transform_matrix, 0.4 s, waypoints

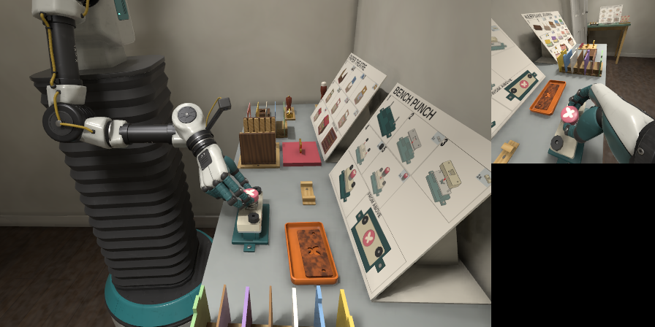R 416 -441 85, 65 -6 -76, -8 -100 0, 33, tips 15 23 124, 23 71 125, 6 72 125, -10 42 56, -22 42 51. Base. Camera 439 -999 460, -3 88 -47, 100 0 -7
matrix: 0.755 -0.083 0.650 0.416 -0.061 -0.997 -0.055 -0.441 0.652 0.002 -0.758 0.085; gripper: 0.033; thumb: 0.015 0.023 0.124; index: 0.023 0.071 0.125; middle: 0.006 0.072 0.125; ring: -0.010 0.042 0.056; little: -0.022 0.042 0.051
base: 0.000 0.000 0.000

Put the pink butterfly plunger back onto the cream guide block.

matrix: 0.756 -0.083 0.650 0.417 -0.061 -0.997 -0.056 -0.442 0.652 0.002 -0.758 0.080; gripper: 0.019; thumb: 0.016 0.036 0.121; index: 0.023 0.064 0.124; middle: 0.005 0.067 0.124; ring: -0.010 0.043 0.056; little: -0.021 0.041 0.052
